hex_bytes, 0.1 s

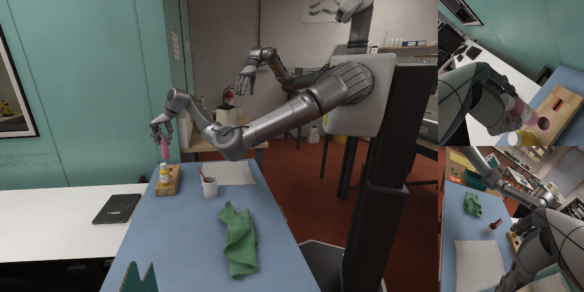R 145 170 1193, -8 99 -11, -59 -14 -80, 104, tips 9 -10 133, 25 112 135, 6 113 135, -11 113 131. L -277 347 979, 0 100 -1, 96 -1 -28, 29, tips 14 -24 134, 26 -70 136, 7 -68 136, -11 -46 60. Base. Camera 1381, -2 36 93, 100 4 0

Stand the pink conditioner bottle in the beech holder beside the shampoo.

8008008008008008000008008008008008008008008008008008008007FF7F4921800800800DBB800800800800800800800800800800800800800800800
